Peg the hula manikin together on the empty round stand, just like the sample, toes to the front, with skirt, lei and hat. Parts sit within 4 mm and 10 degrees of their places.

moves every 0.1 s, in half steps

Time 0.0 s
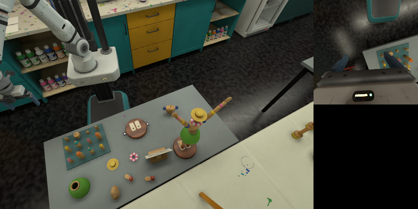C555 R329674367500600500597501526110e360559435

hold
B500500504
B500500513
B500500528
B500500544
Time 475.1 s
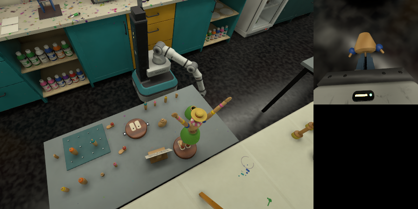C555 R605912562446582520534500594006e593784574

R508476497494500479500
R510472497490500475500
R512464496489500470500
R512462496490500467500
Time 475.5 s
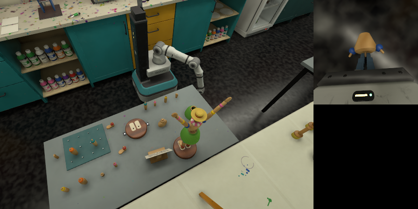C555 R607906562463592514533499594006e595767572

R512466496488500469500
R508472497490500475500
R504482499496500485500
hold
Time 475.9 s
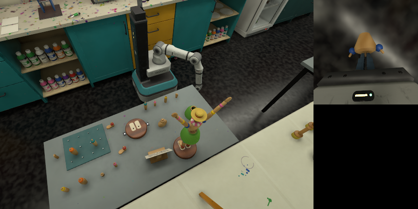C555 R609900561481598508533499594006e595754571

hold
hold
R500478497
R498454494500502503500
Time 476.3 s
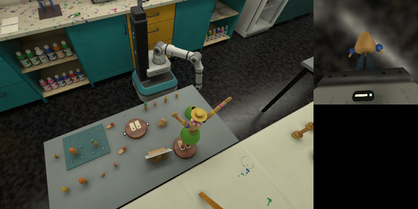C555 R609897561481598508533499594006e594753571

R496428482502504506500
R495412474506506511500
R496396462505510513500
R496390452504512515500
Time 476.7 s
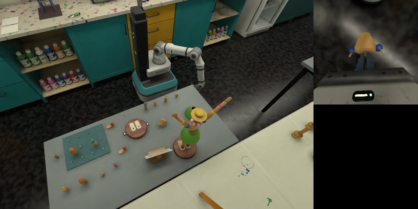C555 R608877554474596512539499592006e591739568

R499386447505514513500
R501386446504514512500
R501388446502516509500
R503388445498518507500
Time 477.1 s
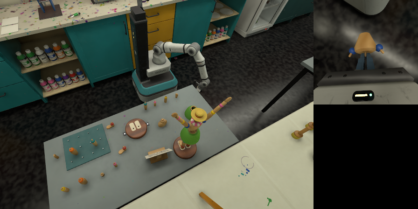C555 R608852542469593517550500587006e583724564

R504388444497518505500
R504388444497518502500
R504390444494520499500
R503390445493520498500
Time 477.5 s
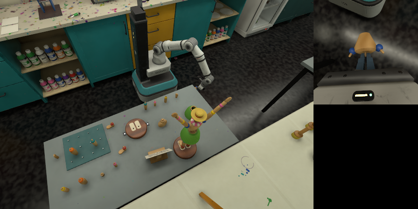C555 R609828530471594518562504579006e574711563

R501388443492520496500
R500388442488522494500
R502390440487522493500
R500392442485522491500
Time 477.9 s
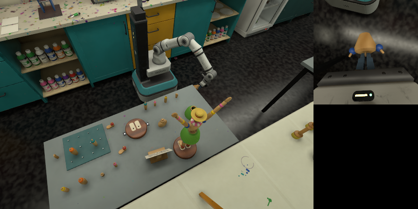C555 R608803518478597514574507567006e565699564

R499390440484522490500
R496390440483522488500
R495390438482524486500
R495390438480524485500
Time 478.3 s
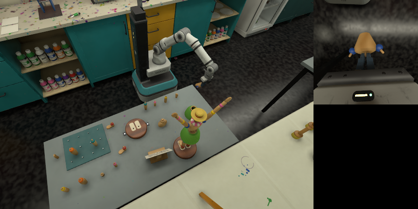C555 R607779504490599504585507552006e555690566

R492390435478522482500
R491392433478522482500
R487392431477520480500
R486394430475520481500
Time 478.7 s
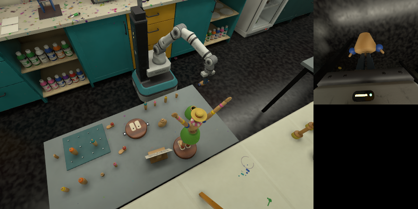C555 R605756490504599488593501537006e547683568

R482394428474520480500
R481396426474518480500
R474396424472516481500
R470400422474516483500
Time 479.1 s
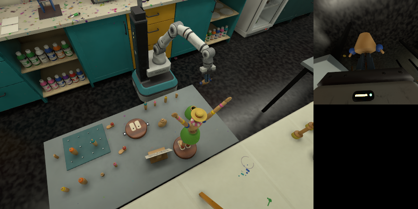C555 R601736476514594470596494526006e540679570

R464404419472514484500
R459408415470512485500
R449416413471512489500
R440424410472510494500
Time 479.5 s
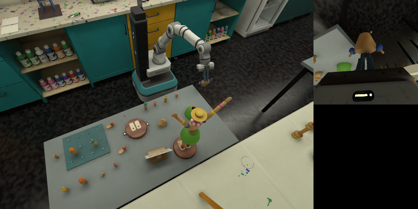C555 R591715458519584450598488518006e535678567

R433440408473508498500
R425456407474506503500
R420482410479504509500
R423504418484502512500
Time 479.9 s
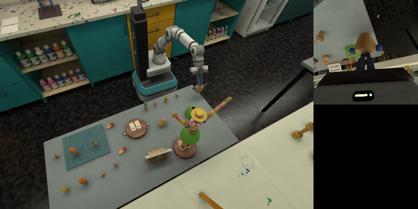C555 R575706438515574435599493515006e531682560

R442522442490502513500
R461530467495502509500
R483520488
R495506497
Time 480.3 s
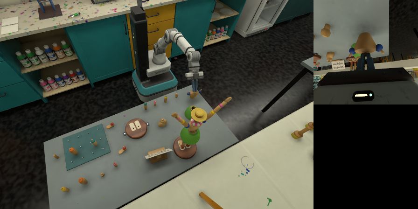C555 R566711429510572431599500514006e529685555

hold
hold
hold
hold
R500512500
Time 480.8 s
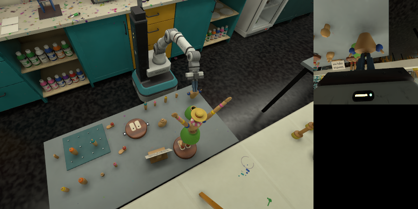C555 R566711429510572431599500514006e529685555

R498522501
R498522501
R498516501
R500512500
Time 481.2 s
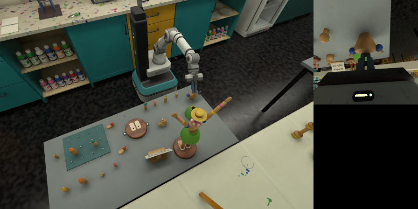C555 R566716429510572431599500514006e529684556

R500506500
R500502500
R500502500
R500502500
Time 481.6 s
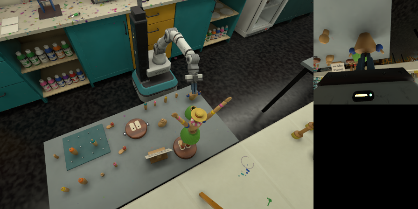C555 R566717429510572431599500514006e529684556

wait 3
R500502500
hold
hold
R500502500500500500528
hold
hold
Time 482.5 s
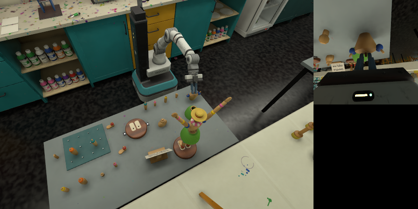C555 R566717429510572431599500514016e528684556

R500502500
hold
hold
hold
hold
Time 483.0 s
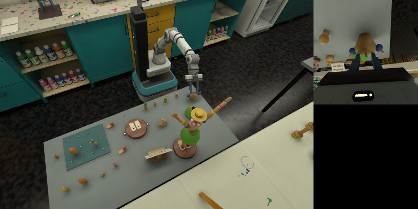C555 R566717429510572431599500514034e528684556

R498484517500500500516
R496466536
R494452548500500500500
R495462549506500501500
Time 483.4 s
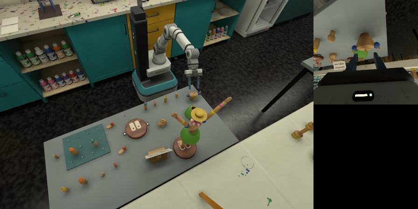C555 R565710437510572431599500514050e527679562

R502488562515500503500
R512520580525500506500
R518546598535498509500
R521562611540496512500
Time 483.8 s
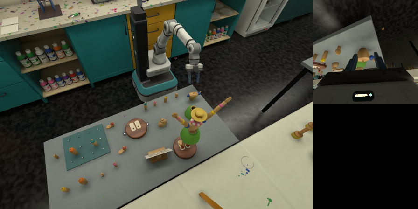C555 R567714452507582444599502515050e526674570

R521572615544496514500
R521574618545496516500
R519576615544494517500
R520576614542494518500
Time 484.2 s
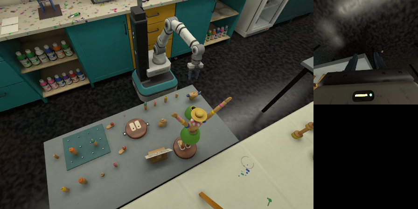C555 R572732480497597476597508521050e529672575

R519576612542492518500
R519578612542490518500
R516576612540490519500
R516576612539490520500
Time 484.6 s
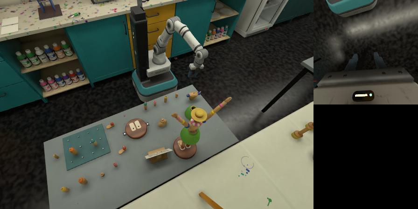C555 R575746501486599501595513529050e533673577

R517576609539490520500
R517576609538488519500
R518574610536488517500
R517572609535488519500
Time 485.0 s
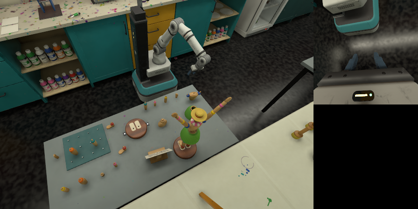C555 R579762525471592525589517541050e540675577

R518572608535488519500
R517570609534488517500
R514568609531488514500
R514568609531488514500
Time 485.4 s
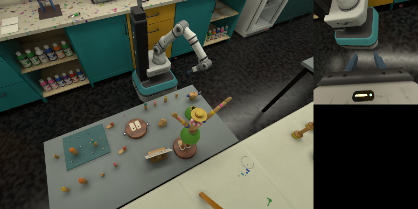C555 R583780551455578544582516555050e551681576

R514568609528490513500
R514566609527492512500
R512564610526492510500
R511564608524494512500
